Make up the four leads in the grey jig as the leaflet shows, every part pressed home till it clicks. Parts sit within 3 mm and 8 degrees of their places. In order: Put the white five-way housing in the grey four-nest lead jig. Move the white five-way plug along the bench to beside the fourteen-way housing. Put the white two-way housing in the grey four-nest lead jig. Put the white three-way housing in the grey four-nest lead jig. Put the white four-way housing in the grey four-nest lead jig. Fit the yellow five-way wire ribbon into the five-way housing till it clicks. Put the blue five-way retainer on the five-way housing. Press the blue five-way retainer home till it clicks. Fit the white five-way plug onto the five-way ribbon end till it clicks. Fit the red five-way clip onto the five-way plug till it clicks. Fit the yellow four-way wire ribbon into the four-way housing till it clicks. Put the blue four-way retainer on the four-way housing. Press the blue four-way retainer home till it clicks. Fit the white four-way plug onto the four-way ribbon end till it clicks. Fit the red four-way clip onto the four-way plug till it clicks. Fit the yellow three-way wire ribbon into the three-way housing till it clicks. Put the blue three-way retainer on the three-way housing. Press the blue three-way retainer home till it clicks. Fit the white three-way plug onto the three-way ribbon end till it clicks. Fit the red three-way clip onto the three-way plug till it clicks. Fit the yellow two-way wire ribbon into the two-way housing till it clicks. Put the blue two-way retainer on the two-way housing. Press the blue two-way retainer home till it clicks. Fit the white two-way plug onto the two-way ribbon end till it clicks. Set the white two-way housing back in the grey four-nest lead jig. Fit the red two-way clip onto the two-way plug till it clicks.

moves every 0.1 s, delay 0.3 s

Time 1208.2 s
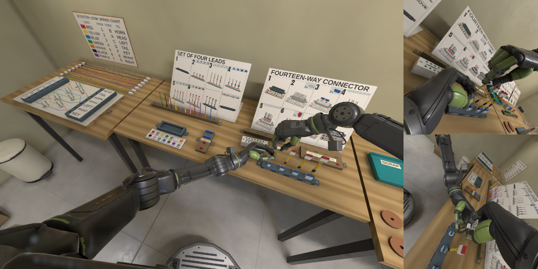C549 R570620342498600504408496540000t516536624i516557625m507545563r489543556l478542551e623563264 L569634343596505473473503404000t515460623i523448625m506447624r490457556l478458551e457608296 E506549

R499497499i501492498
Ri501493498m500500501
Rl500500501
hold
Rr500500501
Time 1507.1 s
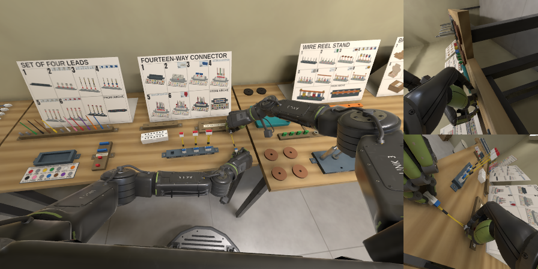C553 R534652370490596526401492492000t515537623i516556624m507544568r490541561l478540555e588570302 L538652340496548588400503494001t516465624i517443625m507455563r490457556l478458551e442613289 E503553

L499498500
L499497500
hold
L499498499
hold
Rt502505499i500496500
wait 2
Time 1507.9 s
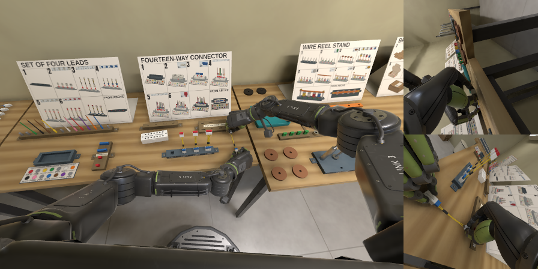C553 R534652370490596526401492492000t515537623i516556624m507544568r490541561l478540555e588570302 L538652340496548588400503494001t516465624i517443625m507455563r490457556l478458551e442613290 E503553

hold
Ri501496498
Rt502504499m500500498r500501499l500500499
Rt501502499i500498499
Rt501501500i500499500m500500499
Rt501503499i500497499
Rt501504499i501495499r500500499 L499500500
Rm500500499l501500499
Rr500500499 L499500501
Rt501503500i500497499 L499500501
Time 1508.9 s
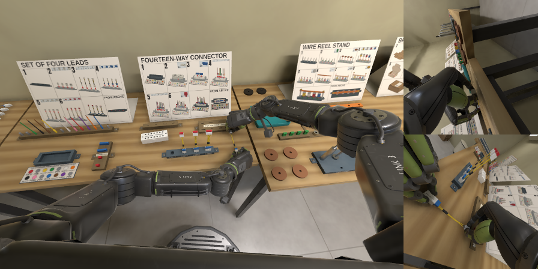C553 R534652370490596526401492492000t516537623i516556625m507544567r490542560l478540554e589570302 L538652340496548588400503494001t516465624i517443625m507455563r490457556l478458551e442613290 E503553

Rt501501500i500499499m500500501l500500501 L499500502
Rm500500502r500500501 L498500502
Rt500499500i500500499m500500503r500499502l500500502 L498499503
R499501499i500499500r500499503l500499502 L498499504
Rt500503499i500496499
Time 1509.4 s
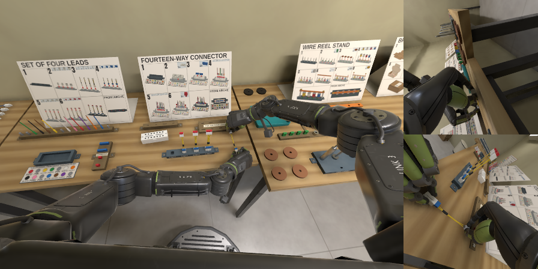C553 R534652370490596526401492492000t516537624i516556625m507544567r490542559l479540554e588570302 L538652340497548588400503494001t516465624i517443625m507455563r490457556l478458551e442613290 E503553

Rt501506498i501494498m500500499r500501500
Ri501494498r500501498l501501499 L497500503
Rm500500498l501501498
Rt501504499r500500498
hold
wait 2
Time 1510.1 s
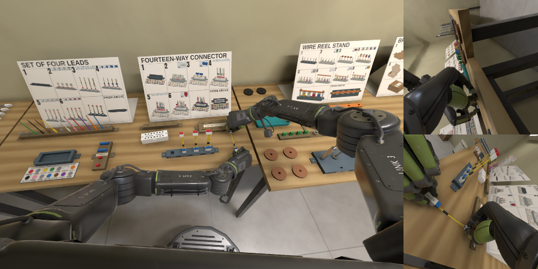C553 R534652370490596526401492492000t515538623i516555625m507544567r490542560l479540554e588571302 L538652341497548588400503495001t516465624i517443625m507455563r490457556l478458551e442613290 E503553

L497500504
L497500505
L496500506
hold
Rm500500499 L496500507
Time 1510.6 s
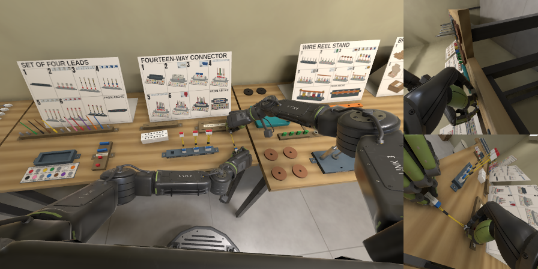C553 R534652370490596526401492492000t515537623i516555625m507544567r490542559l479540554e588571302 L538653341497548588400503495001t516465624i517443625m507455563r490457556l478458551e442613290 E503553

hold
hold
hold
L496499506
L496499507
L495500508
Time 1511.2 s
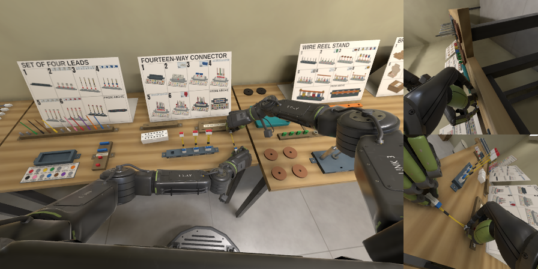C553 R534652370490596526401492492000t515537623i516555625m507544566r490542559l479540554e588571303 L538653342497548588400503495001t517464624i517443625m507455563r490457556l478458551e442613290 E503553

L495500508
L495500508
L495500509t501485495
hold
Lt501484495i502517494
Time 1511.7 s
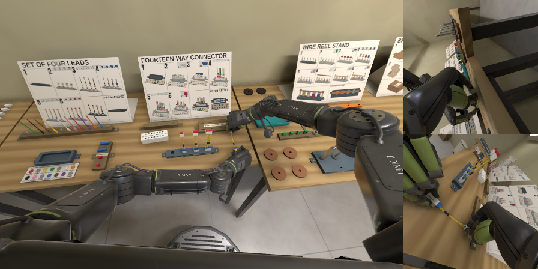C552 R536648372490596526401492493000t515538623i516555625m507544566r490542559l479540554e589567305 L539648344498548588400503495000t517464624i517443625m507455563r490457556l478458551e443609293 E503553

hold
hold
hold
L497500505t500487496i502513495
L497500503t500488496i502512495
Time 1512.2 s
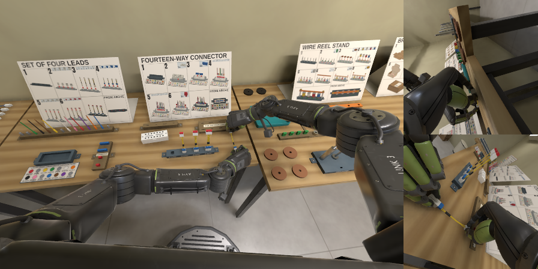C553 R534652370490596526401492492000t515537623i516555625m507544566r490542559l479540554e588571303 L538652343497548588400503495000t517464624i516443626m507455563r490457556l478458551e442612291 E503553

L498499502t500489497i502511496
L499499501
L499499500t500487496i502514495
hold
L499499499e501497503
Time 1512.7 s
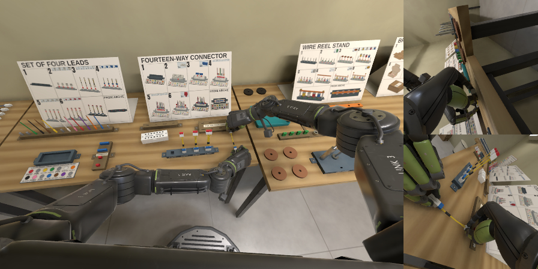C553 R534652370490596526401492492000t515537623i516555625m507544566r490542559l479540554e588571302 L538652342497548588400503495001t516465624i516442625m507455563r490457556l478458551e442613290 E503553

hold
L500499498
L500499497
hold
Lt501488496i502513496
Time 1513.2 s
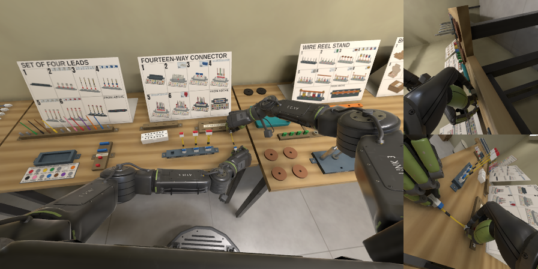C553 R534652370490596526401492492000t515537623i516555625m507544566r490542559l479540554e588571302 L538653342496548588400503494001t516465624i516442625m507455563r490457556l478458551e442612291 E503553

Li502512496
hold
Lt501489497i502511496
Lt501490497
Lt501491497i502510497
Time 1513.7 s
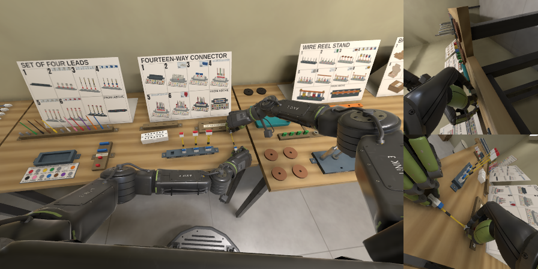C553 R534652369490596526401492492000t515537623i516555625m507544566r490542559l479540554e589570302 L538653341496548588400503494001t516465624i516442626m507455563r490457556l478458551e442612290 E503553

Li501509497
L499499498t501491497
L500499498
L500499497
hold
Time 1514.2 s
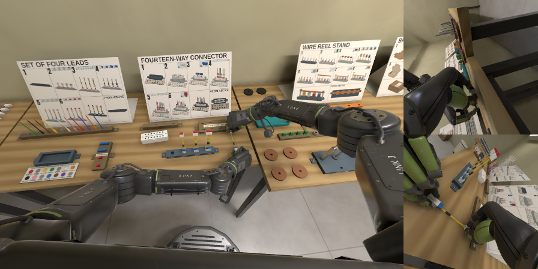C553 R534652369490596526401492492000t515537623i516555625m507544566r490542559l479540554e589570302 L538653341496548588400503494001t516465624i516442626m507455563r490457556l478458551e442612290 E503553

L500499497t501490497i502511496
hold
hold
hold
L499499498t502488496i502511496
R499500500 L499500499
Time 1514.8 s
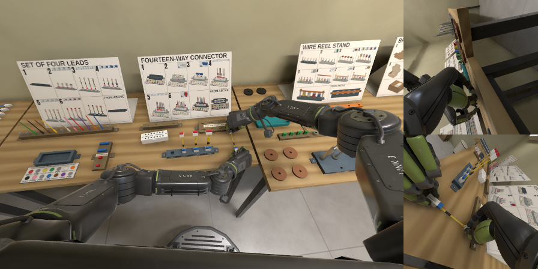C553 R534652369490596526401492492000t516537623i516555625m507544566r490542559l479540554e589570302 L538653341496548588400503494001t515465624i516443626m507455563r490457556l478458551e442613290 E503553

R499499500
L500500499i501512496
Lt501488496i502513495
Rt500504499r500501499l500501499
Rm500500499
Lt501487496
Lt502486495i502513495
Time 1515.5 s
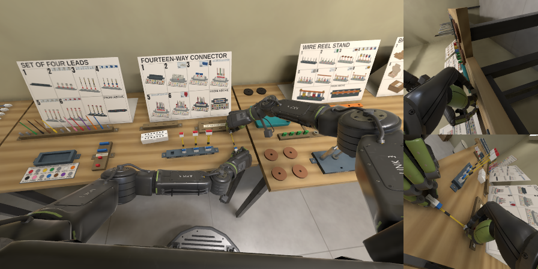C553 R534652369490596526401492492000t516538623i516554624m507544566r490542559l479541553e589570302 L538653341496548588400503494001t516465624i516443625m507455563r490457556l478458551e442613290 E503553

Rt499500500i500500499m499500502r500499501l501499501 Li502514495
Rt499495501i499507501m500498504r500498504l501498503
R499499499t499491501i498511501m500500504r499500504l501497504
R499499499t499491501i498511502m500498505r500499505
Ri499507501r500499505l500500502
Rt500498500i500502500m500499503r500499503l500500502
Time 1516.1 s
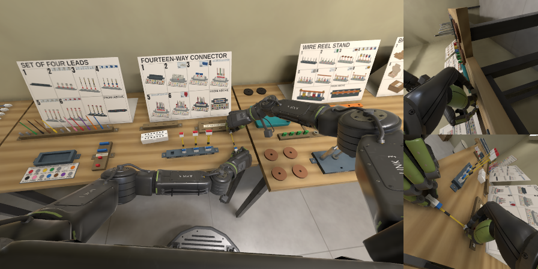C553 R534652369490596526401492492000t515535624i516557624m507543568r490541561l479540555e589570302 L538653341496548588400503494001t516465624i516442626m507455563r490457556l478458551e442613290 E503553

Rm500501502
hold
Rl500501501
hold
R499497499
R499495498
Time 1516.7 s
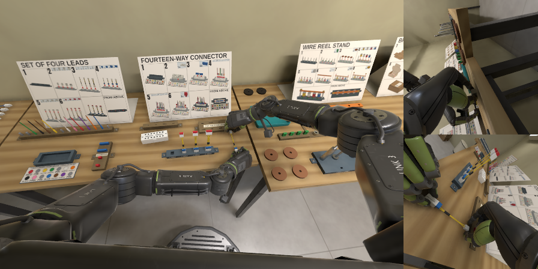C553 R534652369490596526401492492011t515528624i515565625m507543574r490540566l479538559e589570302 L538653341496548588400503494001t516465624i516442626m507455563r490457556l478458551e442613290 E503553

R500491496
R500488494 L499499499
R500486492
R500487490
R500491493
hold
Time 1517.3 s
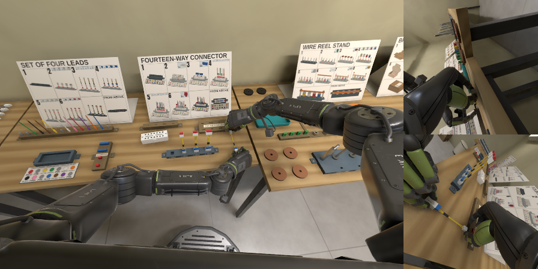C553 R535649368490596526401492492011t515528624i515565625m507543574r490540566l479539559e591568301 L538653341496548588400503494001t516465624i516442626m507455563r490457556l478458551e442613290 E503553

hold
hold
Lt501490497i502511496
Lt500497499i500504499
Lt500501500i500499500
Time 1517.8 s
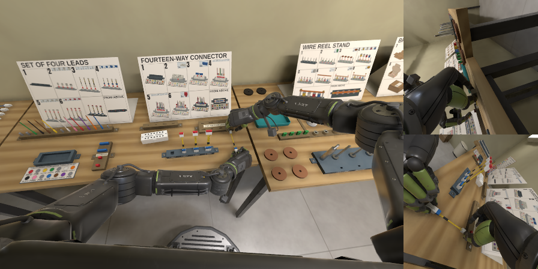C553 R535646366490596526401492492011t515528624i515565625m507543574r490540566l479539559e594564300 L538653341496548588400503494001t516465624i516442626m507455563r490457556l478458551e442613290 E503553

Lt500503500i499497500
Lt500505500i499495500
Lt500506500i499493500m500500502r500502503l501502502
Lt500504500i500495500m500501507r500501503l500501503
Lm500501505r500502506l501502505
Lr500501505l500501503
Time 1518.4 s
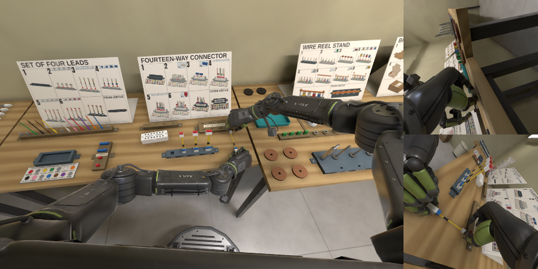C553 R535646366490596526401492492011t515528624i515565625m507543574r490540566l479539559e594564300 L538653341496548588400503494008t516469624i515438626m507455563r490457556l478458551e442613290 E503553

Lm499501504r500500504
Lr500500502l500500502
Lt499500500r500500502
Lm500500502
Lm500499502r500500502l500500502
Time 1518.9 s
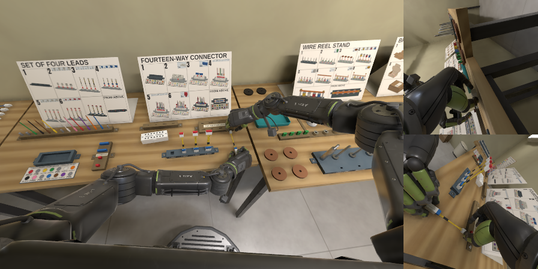C553 R535646366490596526401492492011t515528624i515565625m507543574r490540566l479539559e594564300 L538653341496548588400503494012t516472624i515434626m506457570r490459564l478460556e442613290 E503553

L499498498
L500497492
L500495485l501501501
L500493479
L498490476
L492486470
L484483467e484503495
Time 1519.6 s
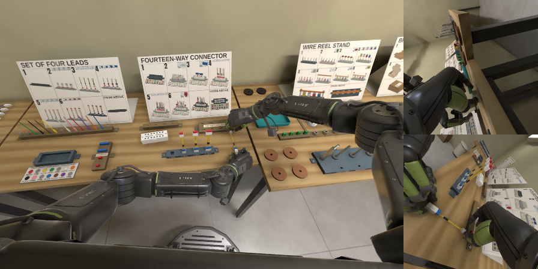C553 R535646366490596526401492492011t515528624i515565625m507543574r490540566l479539559e594564300 L539652338497548588400503494012t515472624i516434626m506457574r490459566l479461560e442613289 E503553

L471481471500500500500
R499498498 L458482479
R499497495496500499500 L451484486
R500496490491499498500 L448486490e451486494
R500494486487498497500 L448486492e450481493
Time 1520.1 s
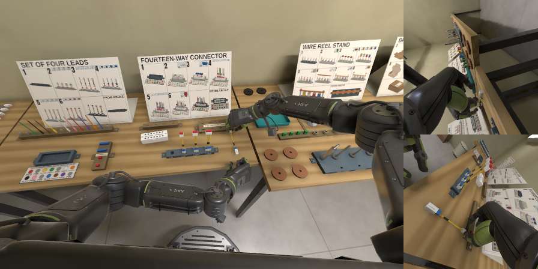C553 R535646366490596526401492492011t515528624i515565625m507543574r490540566l479539559e594564300 L529644322497548588400503495012t515472624i516434626m506457574r490459566l479461560e429615285 E503553

R500494482484498496500 L448486492e449478489
R500495481483498496500 L448486492
R501497481483498496500 L448487493
R501500481483498496500 L448488496
R501503481483498496500 L448489500
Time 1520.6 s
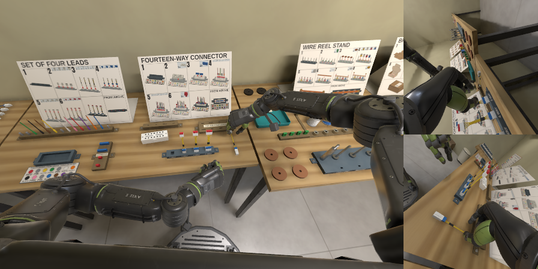C553 R536644360494600508401495491011t515528624i515565625m507543574r490540566l479539559e591561302 L505637317497548588400503495012t515472624i516434626m506457574r490459566l479461560e407607281 E503553

R502505481483498496500 L448491505
R501505483485498497500 L448492509
R501504487489499497500 L448493510500499500500
R501503490492499498500 L449493510
L449493510
